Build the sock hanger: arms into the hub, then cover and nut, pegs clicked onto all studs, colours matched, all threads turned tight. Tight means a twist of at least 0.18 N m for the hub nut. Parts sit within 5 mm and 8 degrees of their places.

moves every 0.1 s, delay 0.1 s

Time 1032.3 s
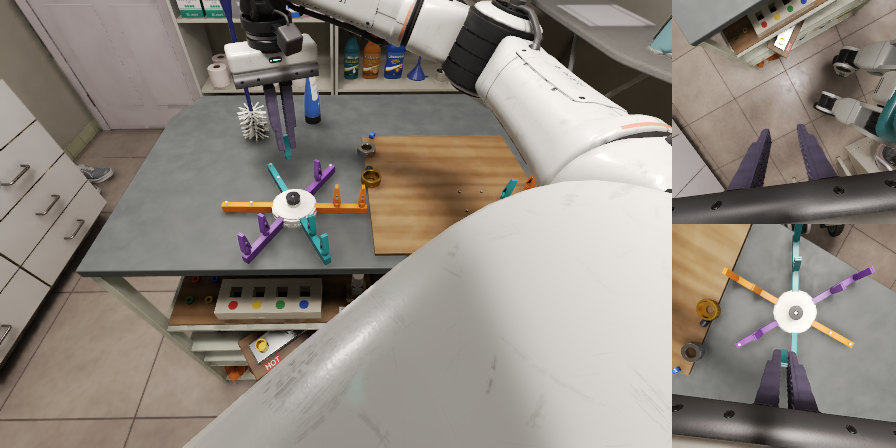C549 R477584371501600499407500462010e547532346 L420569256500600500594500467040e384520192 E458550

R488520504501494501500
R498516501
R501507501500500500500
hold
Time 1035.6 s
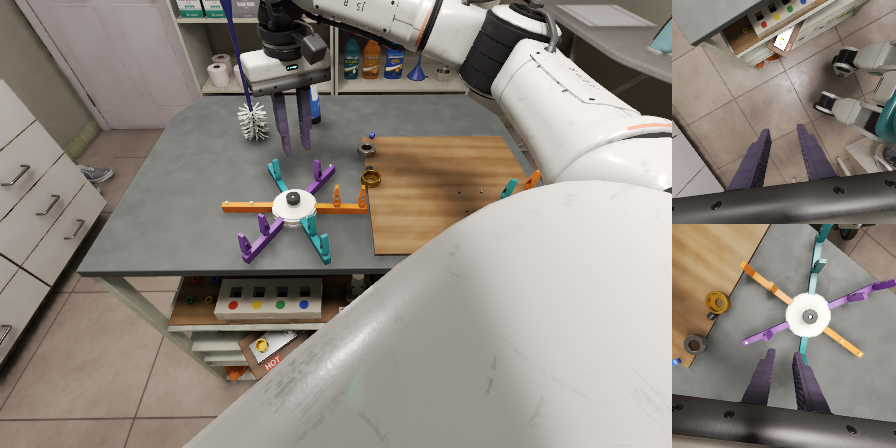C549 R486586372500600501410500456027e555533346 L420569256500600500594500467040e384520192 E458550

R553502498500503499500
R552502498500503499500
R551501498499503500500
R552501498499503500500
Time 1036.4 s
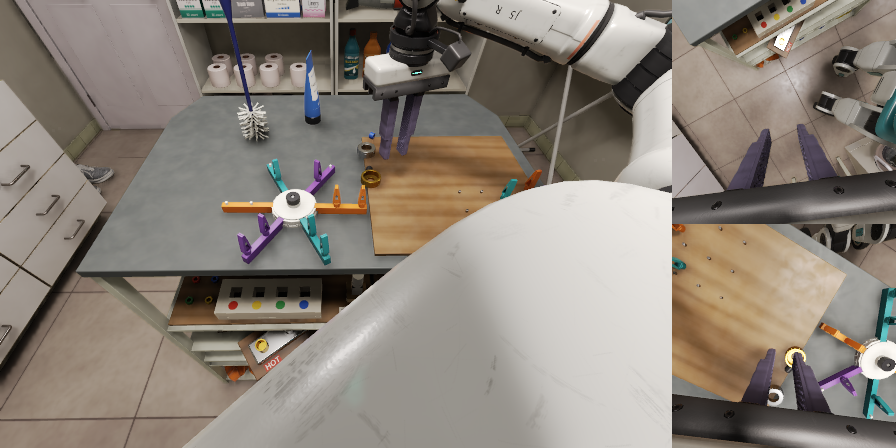C549 R533587370500600500406500466027e596533331 L420569256501600500594500467040e384520192 E458550

R552501498500503500500
R552501498500503499500
R551502498499503499500e524498471
R552502498499504500500e521499471
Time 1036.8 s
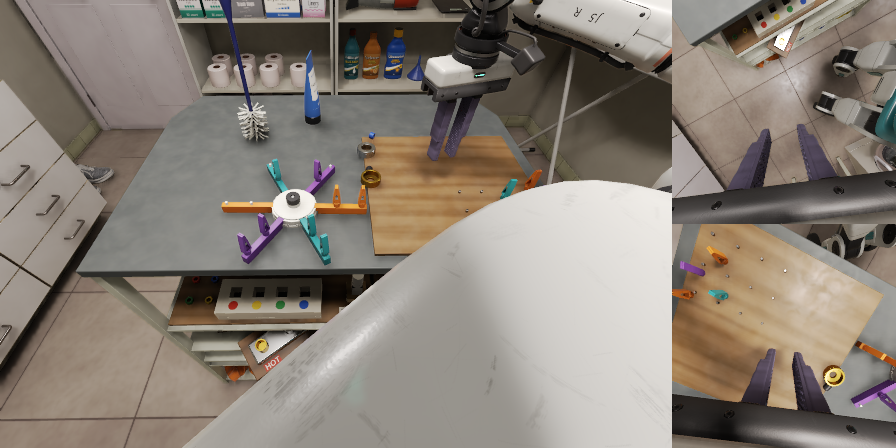C549 R556588369500600501404500470027e610530318 L420569256500600500594500467040e384520192 E458550

R552501498500504500500e519499471
R552501498500503499500
R552501498500503499500
R552502499500503500500
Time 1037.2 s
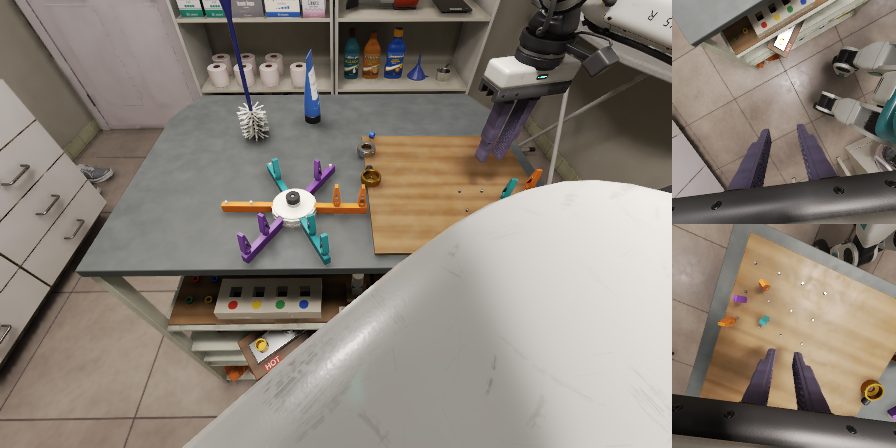C549 R579588368500600500403500476027e619529305 L420568256500600500594500467040e384520192 E458550

R549505498500503500500
R544509498500503499500
R529517499e504502490
R513524500500501499500
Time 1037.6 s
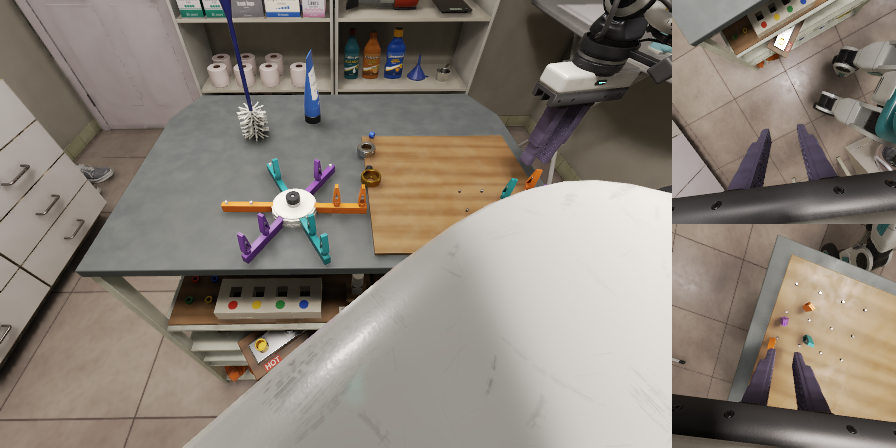C549 R601590367499600500402499480027e623528296 L420568256500600500594500467040e384520192 E458550

R503524501
R500520500
R500511500
hold
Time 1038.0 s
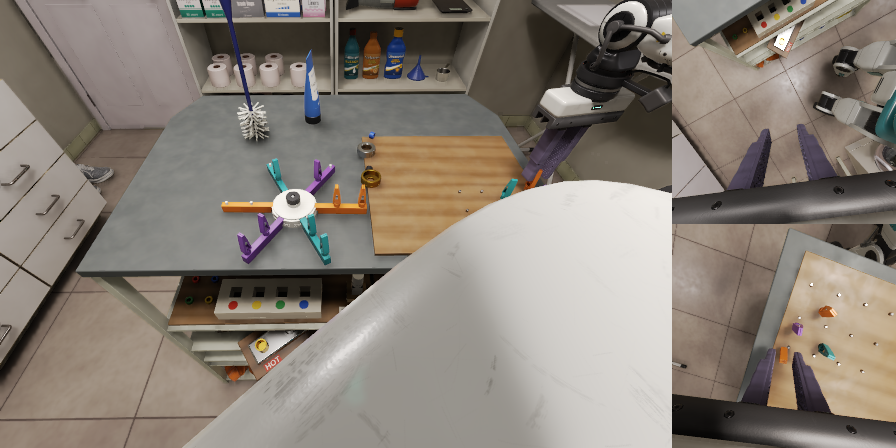C549 R604600367500600500402500481027e623529295 L420569256500600500594500467040e384520192 E458550

R500500500
hold
R500500500500500500473
hold
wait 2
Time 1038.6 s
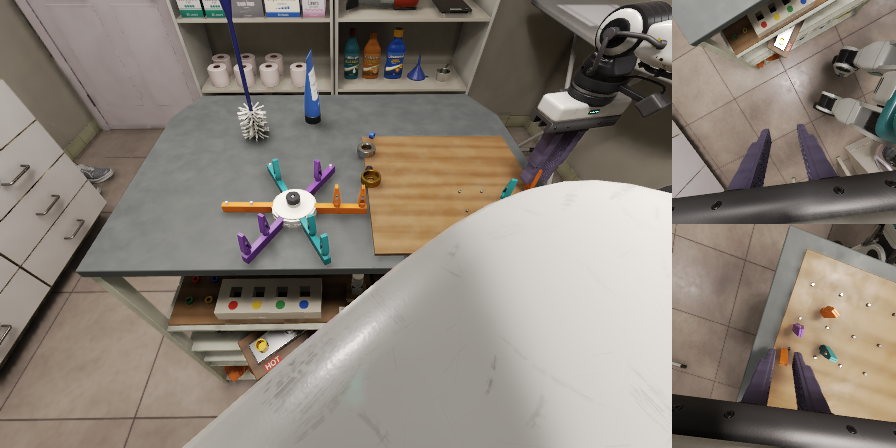C549 R604601367500600500402500481027e623529295 L420569256500600500594500467040e384520192 E458550

hold
hold
R500498500
R500490500
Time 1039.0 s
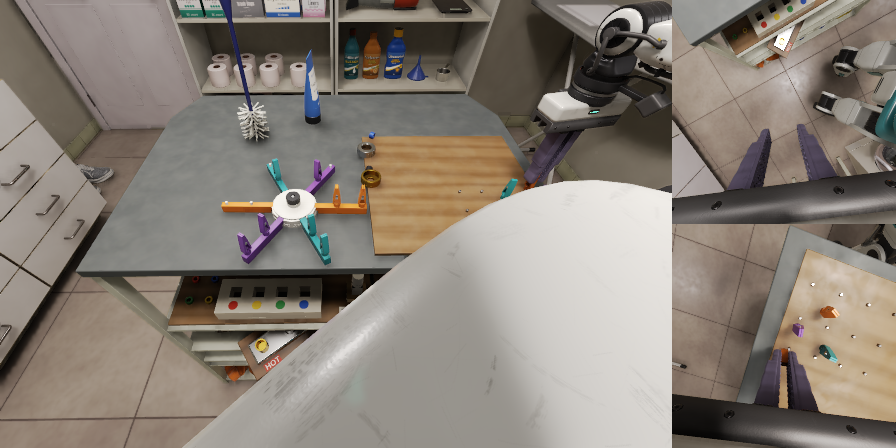C549 R604601367500600500402500481010e623529295 L420569256500600500594500467040e384520192 E458550

R497481499500498500500
R480478498500494500500e499502503
R461479497500490500500e497503509
R451486496500488500500e494502514
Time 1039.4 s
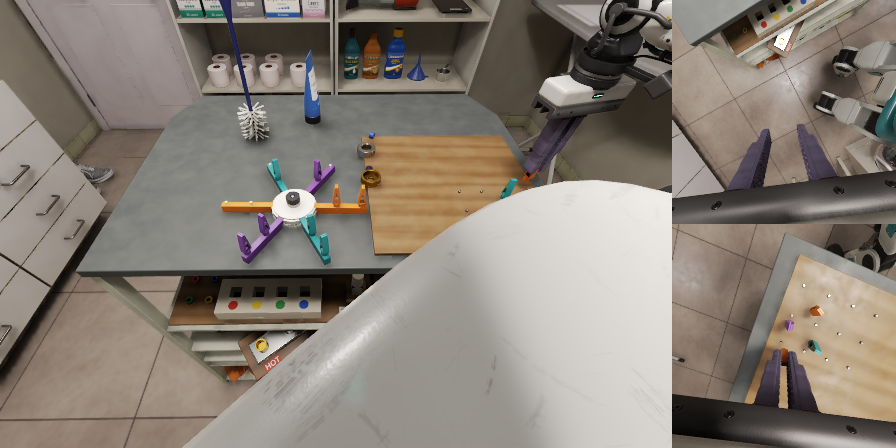C549 R598593367500600500403500475010e623529295 L420569256500600500594500467040e384520192 E458550

R448492495500486500500
R448495494499486500500
R447495495499486501500
R448496495499486501500
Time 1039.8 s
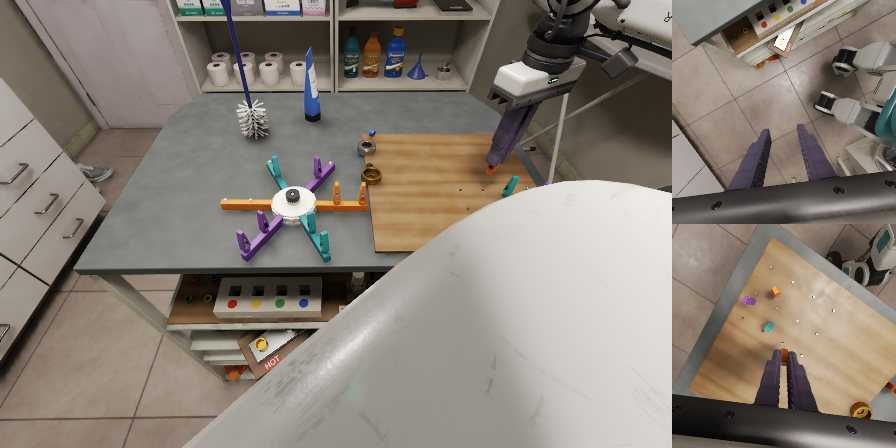C549 R575587364501600500411501455010e620528303 L420567256500600500595500467040e384519192 E458550

R448495495500486501500
R447495495500485501500
R447495495500485500500
R448495495500486500500e472502532
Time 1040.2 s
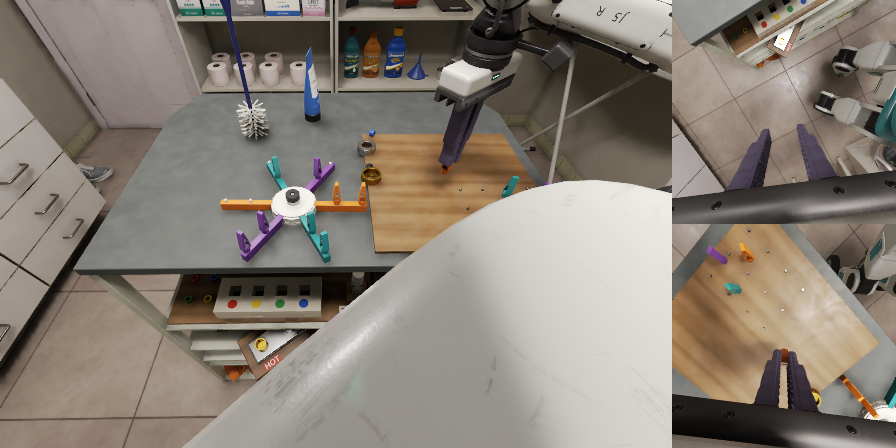C549 R552585362500600500423500436010e612529315 L420567256500600500594500467040e384519192 E458550

R448495496500486501500e470500531
R448496495500486501500e466501530
R448496495500486500500e463503529
R448495496500486500500e459502527 Le500503500
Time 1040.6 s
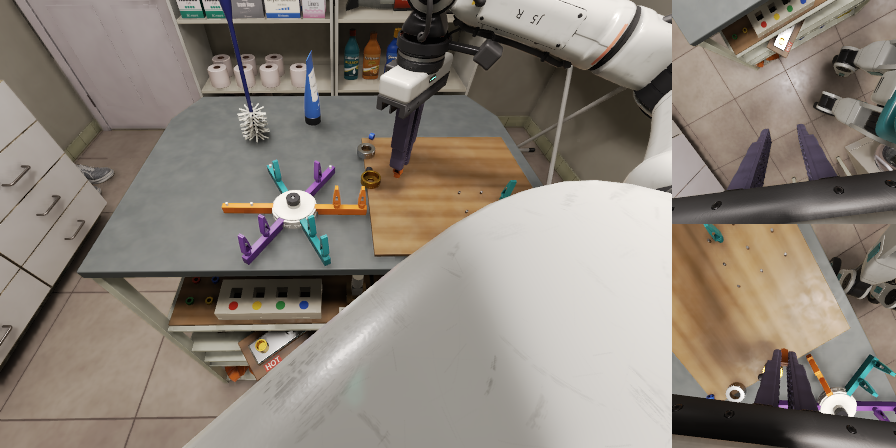C549 R528586360501600500439500421010e598533330 L420570256500600500594500467040e384521192 E458550

R448495495500486501500
R448494495500485501500
R447495495500485501500
R447495496500486501500
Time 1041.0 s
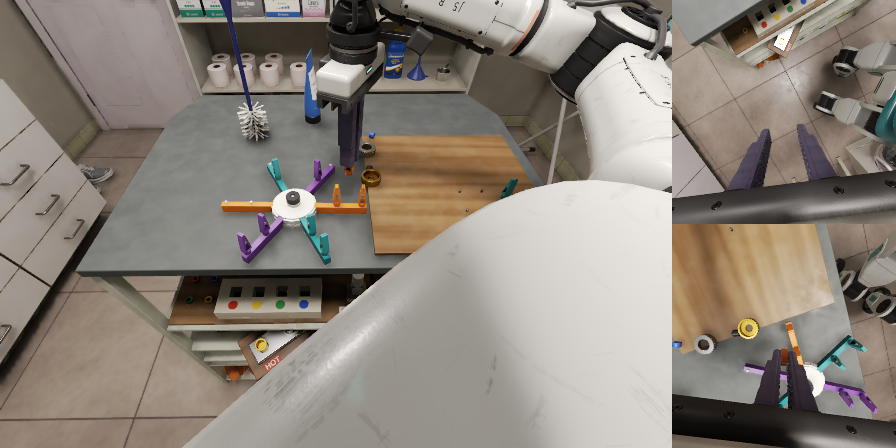C549 R505582358500600500458500409010e579533341 L420568256500600500594500467040e384520192 E458550

R448495495500486500500
R448495495501486500500
R448495495501486501500
R449497495500486501500
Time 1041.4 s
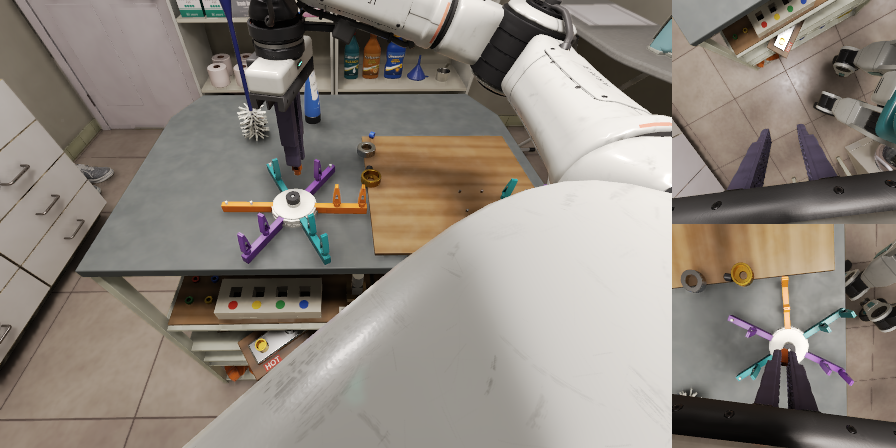C549 R482580356501600500479500402010e556532346 L420569256500600500594500467040e384520192 E458550

R452501496500487501500
R462512497501490501500
R473522498501493501500
R486525499500496501500
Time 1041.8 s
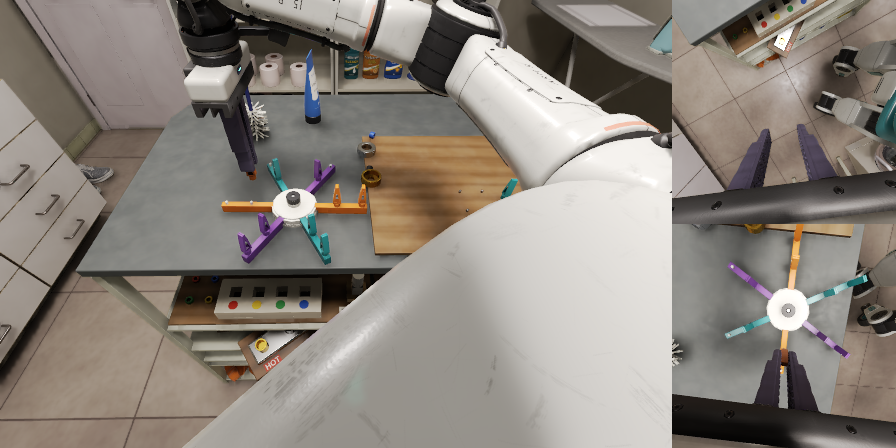C549 R463583354501600500496500400010e536532345 L420569256500600500594500467040e384520192 E458550

R495521500500498501500
R499513500
hold
hold
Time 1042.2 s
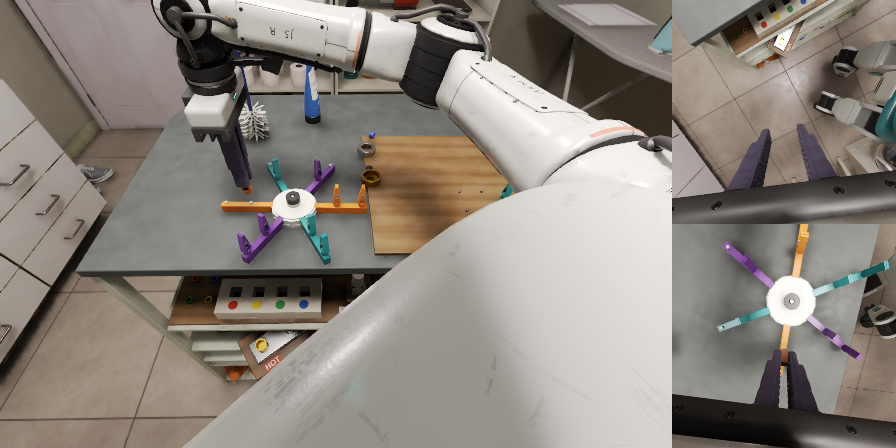C549 R460591354500600500499500400010e534535345 L420568256500600500594500467040e384520192 E458550

hold
R500506501
R499511501
R499513500
R500511500
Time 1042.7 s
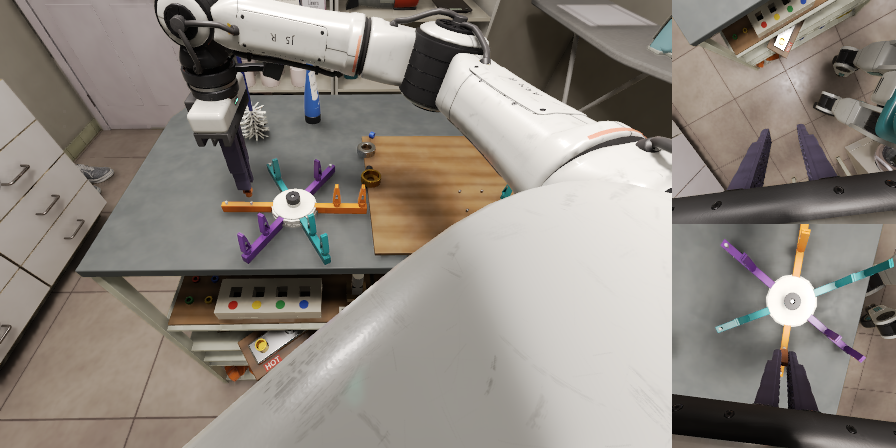C549 R460593354500600500499500400010e534537345 L420569256500600500594500467040e384520192 E458550

R500512500
R500513500
R500516500
R500523500
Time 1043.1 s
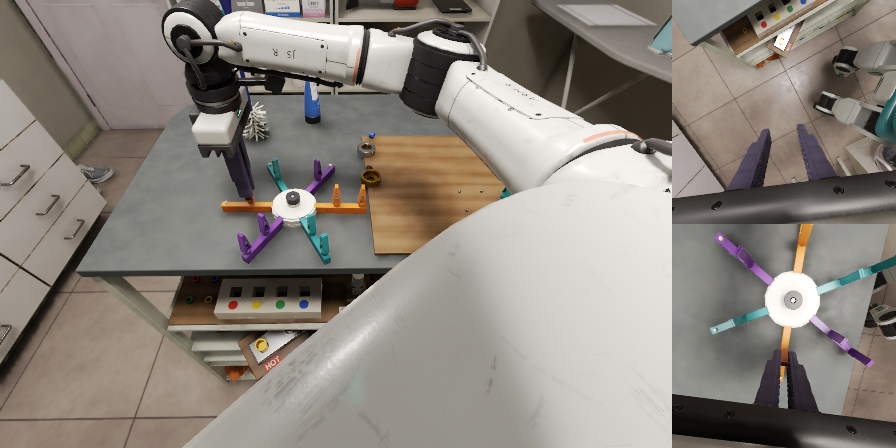C549 R460597354500600500499500400010e534539345 L420568256500600500594500467040e384520192 E458550

R500523500
hold
hold
hold
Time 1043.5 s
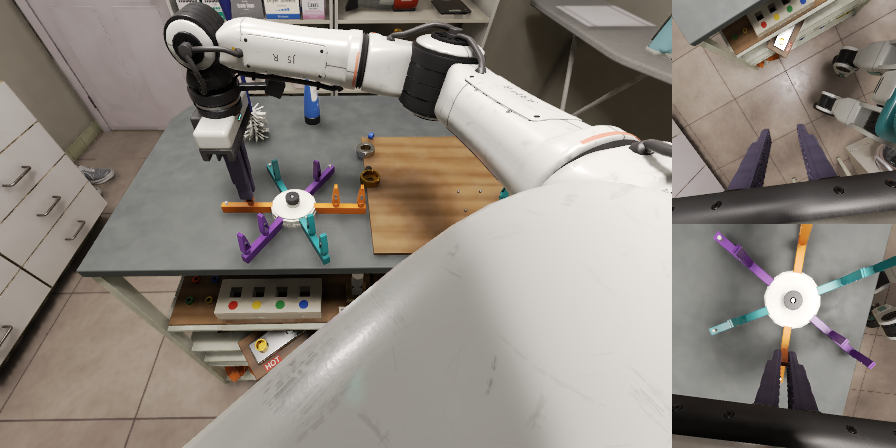C549 R460598355500600501499501400010e533539345 L420569256500600500594500467040e383520193 E458550

R500511500
R500502500499500500514
R500500500
R500500500
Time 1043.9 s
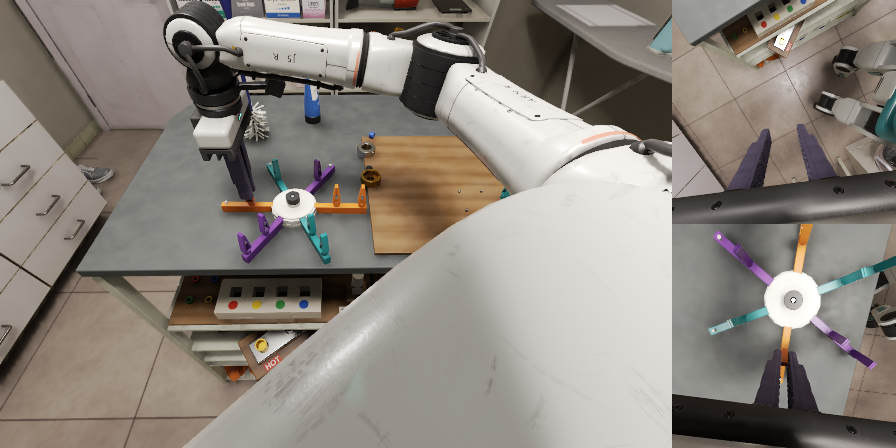C549 R460598354500600500499500400010e534539345 L420569256500600500594500467040e384520192 E458550

hold
R500498500
R500489500
R501479500500500500503
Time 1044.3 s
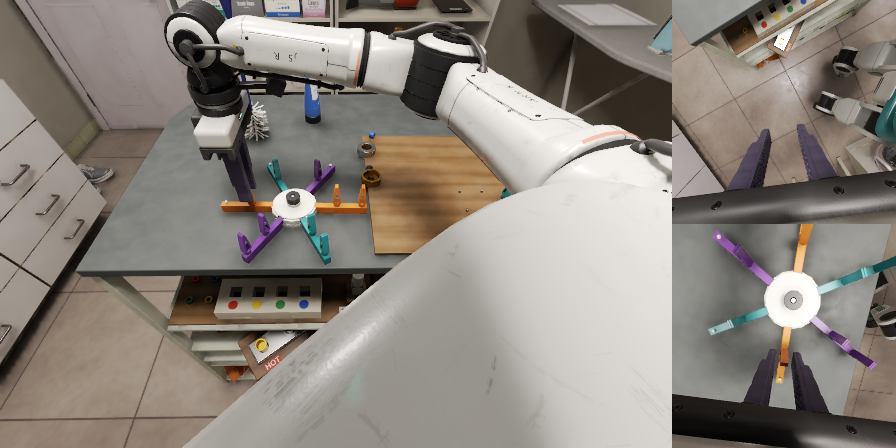C549 R460598354500600500499500400024e534539344 L420568256500600500594500467040e384520192 E458550

R509472500e507484502
R520471500500499500500
R534481501500498500500
R547495501
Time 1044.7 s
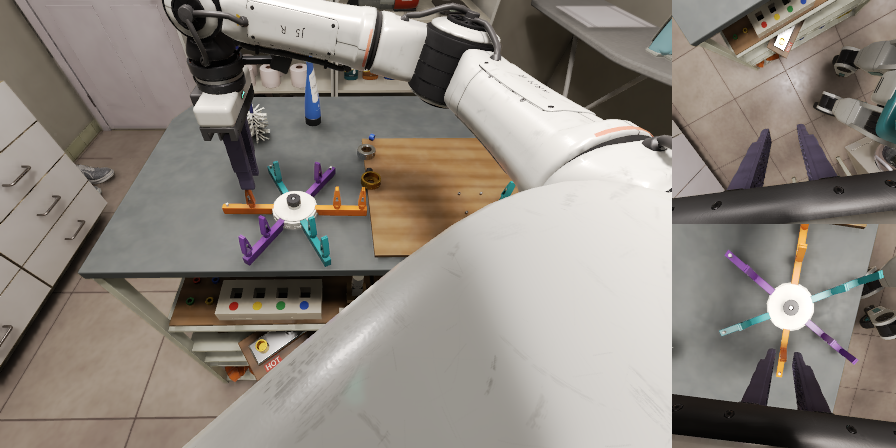C549 R464589354499600500499500400027e538535345 L420570256500600500594500467040e384521192 E458550

R552501500499498499500
R552502500
R551502500500498500500
R551502500500498500500
